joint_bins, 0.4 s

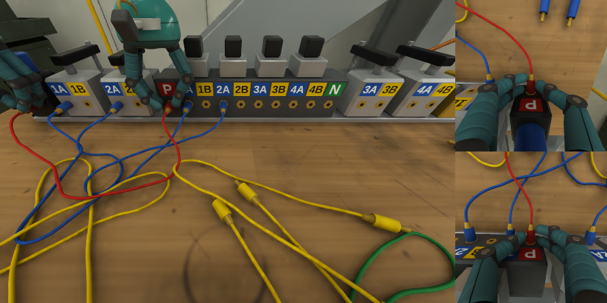R joints 96 5 -75 48 88 -87 -33, 486 117 62, -5 0 -100, -8 100 0, 17, tips 0 -17 145, 12 16 146, -12 18 146. L joints 81 77 -84 86 98 -75 -66, 484 400 61, -3 0 -100, 3 100 0, 14, tips 0 15 144, 12 -14 146, -12 -19 147. Torso joints 483. Base. Head 0 43. Camera 191 0 203, 73 0 -68, 0 -100 0

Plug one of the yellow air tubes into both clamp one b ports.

135 150 138 183 132 114 165 49 128 126 128 128 130 128 128 128 128 137 156 136 168 133 114 142 48 128 131 129 128 125 128 128 128 128 128 128 128 128 128 128
